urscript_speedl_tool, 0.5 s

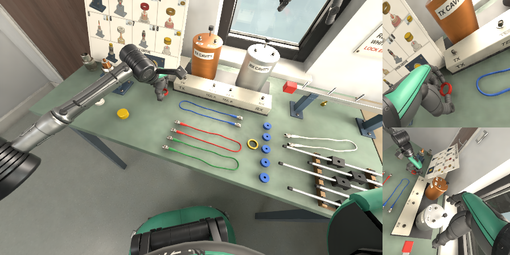R 292 137 438, -1 100 0, -82 -1 57, 96, tips 15 -12 123, 21 106 124, 4 106 125, -13 107 122, -28 104 102. L -88 407 411, 0 100 -1, -14 -1 -99, 18, tips 17 -23 106, 17 -69 108, 6 -44 69, -10 -40 62, -21 -40 56. Base. Camera 419, 4 84 54, 100 -4 0

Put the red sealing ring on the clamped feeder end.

speedl(in_tool([0.000, 0.000, 0.000, 0.00, 0.00, 0.00]), a=5) # right
rq_move(0) # right
set_thumb([0.000, 0.000, 0.000]) # right
set_index([0.000, 0.000, 0.000]) # right
set_middle([0.000, 0.000, 0.000]) # right
set_ring([0.000, 0.000, 0.000]) # right
set_little([0.000, 0.000, 0.000]) # right
speedl(in_tool([0.001, 0.001, -0.049, 0.00, 0.00, 0.02]), a=5) # left
rq_move(214) # left
set_thumb([-0.001, 0.004, 0.001]) # left
set_index([-0.002, -0.005, 0.002]) # left
set_middle([0.000, -0.002, -0.006]) # left
set_ring([-0.001, -0.003, -0.003]) # left
set_little([-0.002, -0.002, -0.004]) # left
set_base([0.000, 0.000, 0.000])
